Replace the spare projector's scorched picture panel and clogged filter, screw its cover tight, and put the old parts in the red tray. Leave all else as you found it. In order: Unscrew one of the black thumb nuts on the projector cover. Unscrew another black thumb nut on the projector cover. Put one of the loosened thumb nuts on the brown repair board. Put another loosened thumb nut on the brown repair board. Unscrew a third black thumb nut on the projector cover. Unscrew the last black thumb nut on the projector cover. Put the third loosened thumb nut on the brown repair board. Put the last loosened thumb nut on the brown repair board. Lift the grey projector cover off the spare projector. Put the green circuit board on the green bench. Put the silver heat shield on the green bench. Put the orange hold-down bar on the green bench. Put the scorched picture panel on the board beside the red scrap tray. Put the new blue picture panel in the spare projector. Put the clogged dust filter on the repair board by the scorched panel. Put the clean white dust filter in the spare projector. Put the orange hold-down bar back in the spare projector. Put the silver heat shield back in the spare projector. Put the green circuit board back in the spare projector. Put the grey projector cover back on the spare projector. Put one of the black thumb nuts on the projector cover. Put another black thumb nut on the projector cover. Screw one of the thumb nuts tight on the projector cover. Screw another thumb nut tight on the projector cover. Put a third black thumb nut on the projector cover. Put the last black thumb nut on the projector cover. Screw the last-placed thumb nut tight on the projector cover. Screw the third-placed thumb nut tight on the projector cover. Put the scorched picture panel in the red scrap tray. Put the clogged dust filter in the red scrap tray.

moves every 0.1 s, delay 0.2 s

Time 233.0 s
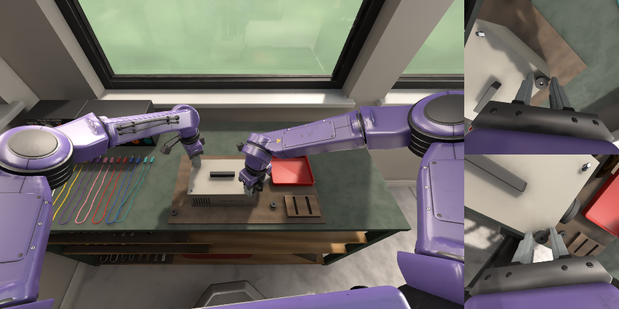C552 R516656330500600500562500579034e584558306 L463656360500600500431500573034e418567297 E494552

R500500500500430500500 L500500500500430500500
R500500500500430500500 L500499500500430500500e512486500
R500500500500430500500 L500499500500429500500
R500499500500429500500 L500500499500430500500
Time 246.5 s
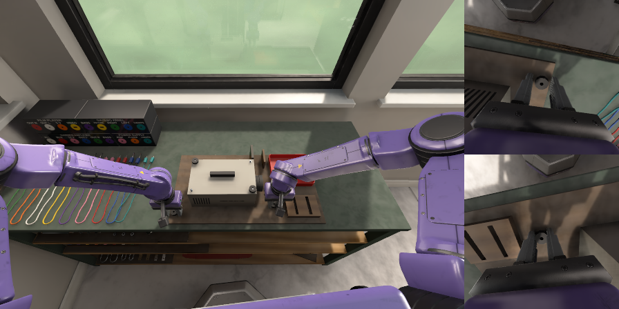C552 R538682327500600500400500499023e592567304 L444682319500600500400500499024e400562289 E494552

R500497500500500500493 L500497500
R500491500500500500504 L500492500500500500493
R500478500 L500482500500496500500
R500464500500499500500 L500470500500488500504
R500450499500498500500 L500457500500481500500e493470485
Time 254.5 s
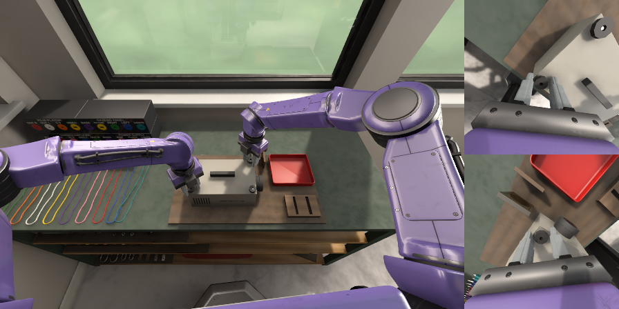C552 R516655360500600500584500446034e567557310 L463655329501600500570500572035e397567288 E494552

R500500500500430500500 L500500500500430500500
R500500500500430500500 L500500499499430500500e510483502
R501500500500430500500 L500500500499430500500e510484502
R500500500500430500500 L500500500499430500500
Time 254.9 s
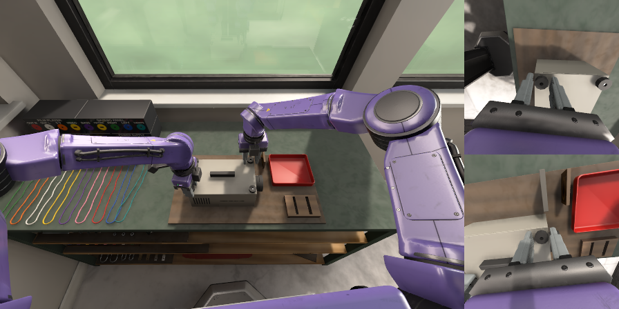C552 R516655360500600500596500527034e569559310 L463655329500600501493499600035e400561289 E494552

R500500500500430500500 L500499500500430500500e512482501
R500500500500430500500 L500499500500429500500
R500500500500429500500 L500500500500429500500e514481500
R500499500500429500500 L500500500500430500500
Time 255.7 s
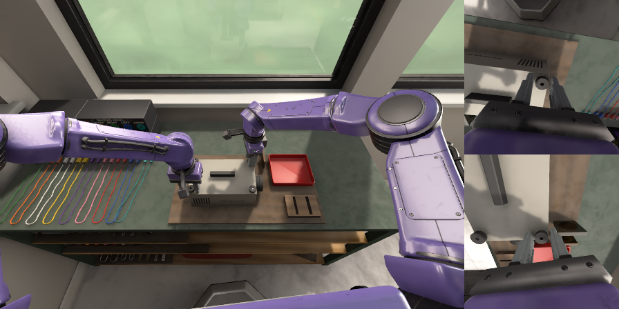C552 R516655360500600500463500593034e571561310 L463655329500600500402500483035e411548289 E494552

R500500500500429500500 L500500500500430500500e525480498
R500500500500430500500 L500500500500430500500
R500500500500434499500 L500500500500434500500e526483497
R500500500500453499500 L499499500500453500500
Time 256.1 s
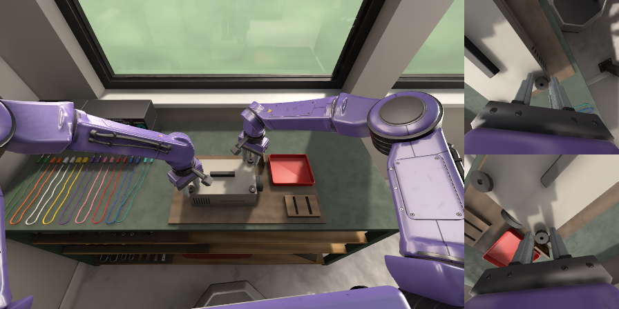C552 R516655360500600500406500535034e572562310 L463656329500600500447500415035e420541289 E494552

R500500500500475500500 L499499500500475500500
hold
L500500500
hold
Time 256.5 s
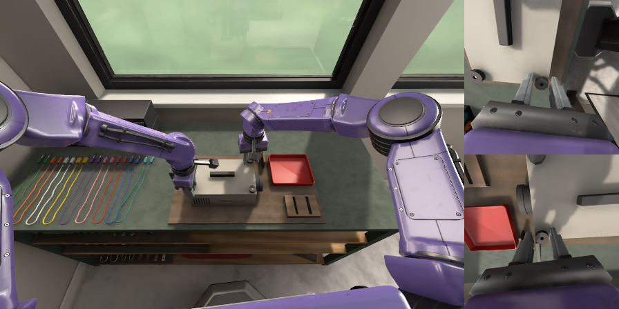C552 R516655360500600500401500484034e572563310 L463655329500600500496500400035e424538288 E494552

hold
R500500499500500500483 L500500500500500500483
L500500500
hold
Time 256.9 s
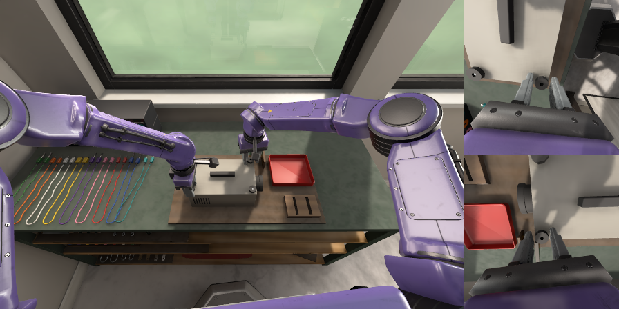C552 R516656360500600500401500484029e572563310 L463655329500600500496500400024e424538288 E494552

hold
R500500500500513500500 L500500500500513500493
R500500500500535500492 L500500500500534500504
R500500500500555500500e497496500 L500500500500554500500e476515503
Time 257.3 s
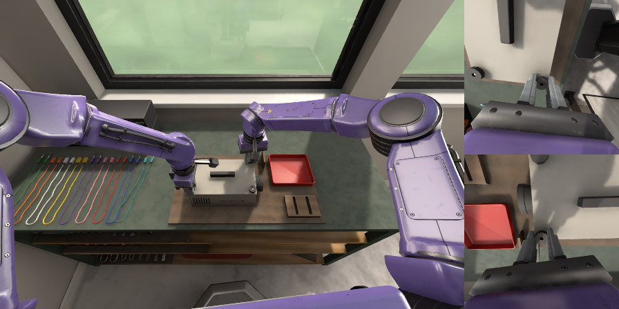C552 R516656360500600500401500486024e572563310 L463655329500600500493500400023e424538288 E494552

R500500500500566500500 L500500500500564500500
R500500500500569500500 L500500500500568500500e470522502
R500500500500570500500 L500500500500568500500
R500500500500570500500 L500500500500568500500e474523501
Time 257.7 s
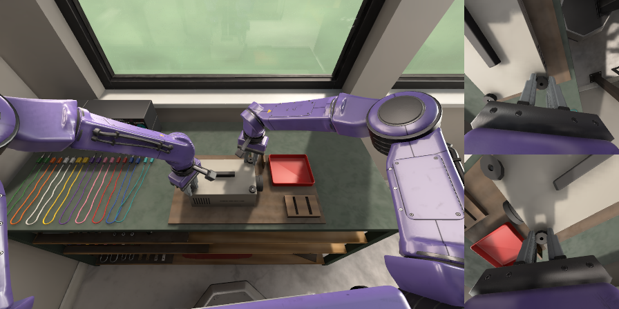C552 R516656360500600500416500554024e571562310 L463655329500600500431500427023e416544289 E494552

R500500500500570500500 L500500500500568500500
R500500500500570500500 L500500500500569500500e479523501
R500500500500571501500 L500500500500569500500
R500500500500571501500 L500500500500569500500e484521500
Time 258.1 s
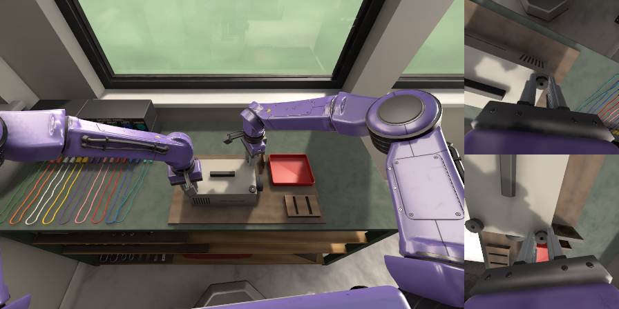C552 R516655360500600500483500599024e570561310 L463655329500600500400500500023e408551289 E494552

R500500500500571501500 L500500500500568500500
R500500500500570500500e496495499 L500500500500568500500e487520499
R500500500500570500500 L500500500500568500500
R500500500500570500500 L501500500500569500500e489520499
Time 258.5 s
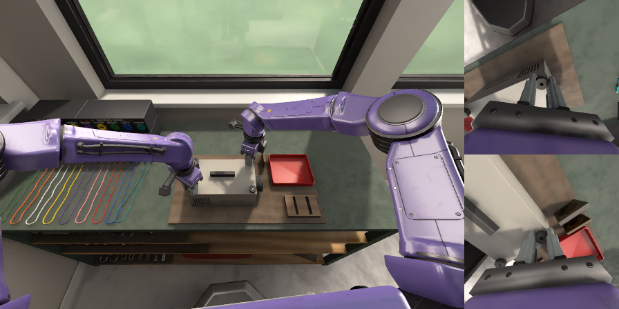C552 R516655360500600500562500578024e570560310 L463655329500600500432500573023e403558289 E494552

R500500500500571500500 L501500500500569500500
R500500500500571500500 L501500500500569500500e491519499
R500500500500570501500 L501500500500568500500
R500500500500570501500 L501500500500568500500e492517498
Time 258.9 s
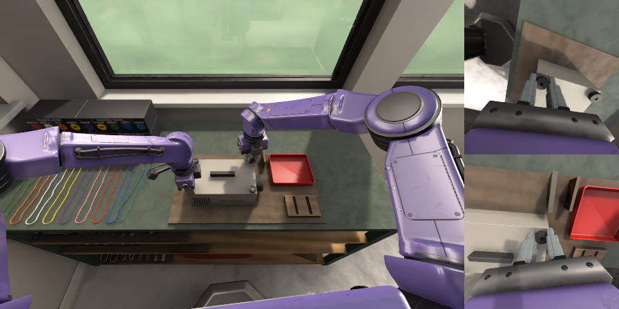C552 R516655360500600500600500506024e569559310 L463655329500600500507500600023e399564289 E494552

R500500500500570500500 L501500500500568500500
R500500500500570500500e494494499 L501500499500569500500e494517498
R500500500500571500500 L500500499500569500500
R500500500500571500500 L500500499500569500500e495515498
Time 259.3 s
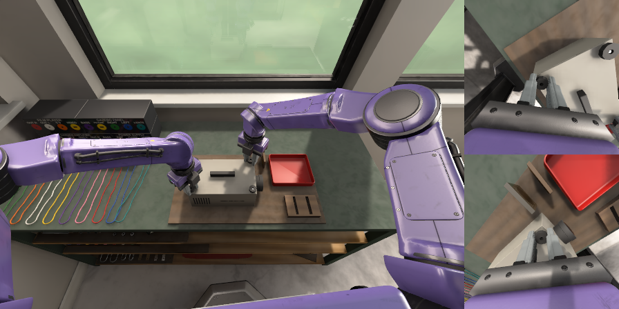C552 R516655360500600500572500430024e568558310 L463655329500600500577500564023e397569288 E494552

R500500500500571500500 L500500499500569500500
R500500500500569500500 L500500499500568500500e496515498
R500500500500568500500 L500500499500566500500
R500500500500556500500e494494499 L500500499500554500500
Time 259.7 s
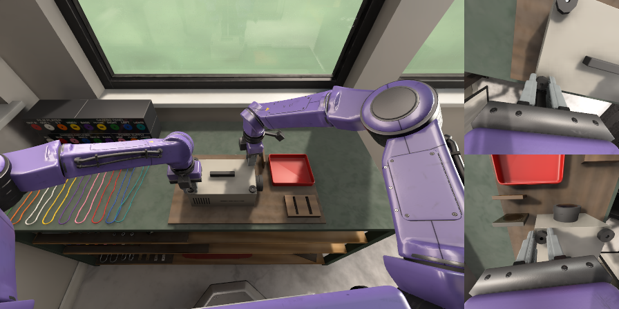C552 R516655360500600500496500400024e566556309 L463655329500600500599500487023e395574287 E494552

R500500500500536500500 L500500499500535500500e498507500
R501499500500517500511 L500500499500517500511
hold
hold
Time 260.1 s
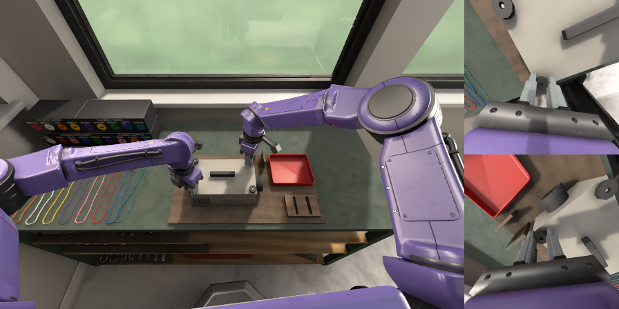C552 R516655360500600500448500415035e564554309 L463655329500600500581500441029e394577287 E494552

R500500499 L500500500
R500500499500487500500 L500500500500487500500
R500500500500465500500 L500500500500465500500e502494501
R500500500500445500500 L500500500500445500500
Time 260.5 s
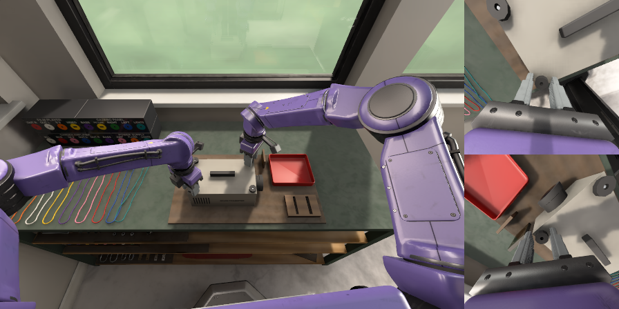C552 R516655360500600500449500414034e564554309 L463655329500600500582500443034e394577287 E494552

R500500500500434500500 L500500500500434500500e502488501
R500500500500431500500 L500499500500431500500
R500500500500430500500 L500500500500430500500e504488502
R500500500500430500500 L500500500500430500500
